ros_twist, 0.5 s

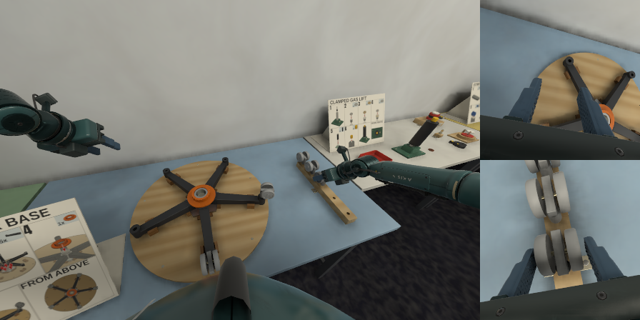R 601 -389 65, 56 15 -81, 26 -97 0, 63. L 512 379 307, 61 0 -79, 19 -97 15, 48. Base. Camera 114 -3 583, 77 -3 -64, -4 -100 0

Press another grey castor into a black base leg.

right_twist: {linear: {x: 0.000, y: -0.001, z: -0.009}, angular: {x: 0.00, y: 0.00, z: 0.00}}
right_gripper: {position: 0.023}
left_twist: {linear: {x: 0.000, y: 0.000, z: 0.000}, angular: {x: 0.00, y: 0.00, z: 0.00}}
left_gripper: {position: 0.048}
cmd_vel: {linear: {x: 0.000, y: 0.000}, angular: {z: 0.000}}
